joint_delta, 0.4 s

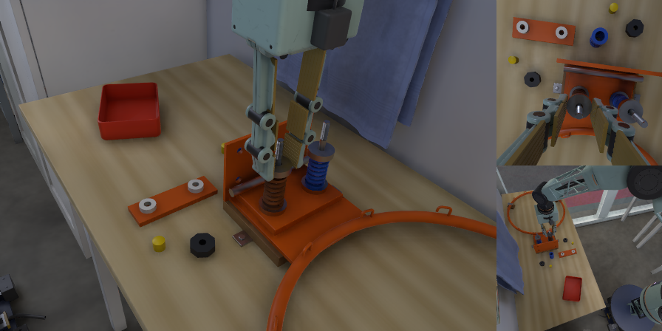R joints -46 53 76 0 51 46, 690 671 139, 0 0 -100, 1 100 0, 39. Torso joints 160. Camera 1007 358 465, -61 50 -62, 60 80 5

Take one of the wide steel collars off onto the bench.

R500483491500526500495
